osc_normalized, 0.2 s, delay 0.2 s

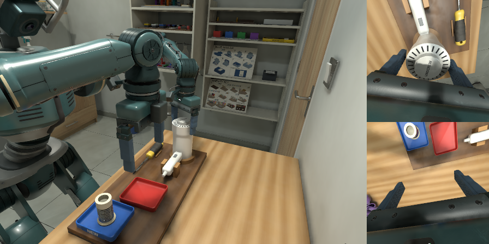R 476 -63 252, 0 0 -100, 0 100 0, 110. L 437 258 156, -1 -1 -100, -89 46 0, 90. Base. Camera 691 -402 508, -32 84 -43, 93 37 3

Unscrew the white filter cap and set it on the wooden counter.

[0.000, 0.000, 0.000, 0.000, 0.000, 0.000, -1.00, 0.001, 0.002, 0.003, 0.000, 0.000, 0.000, -0.21, 0.000, 0.000, 0.000]
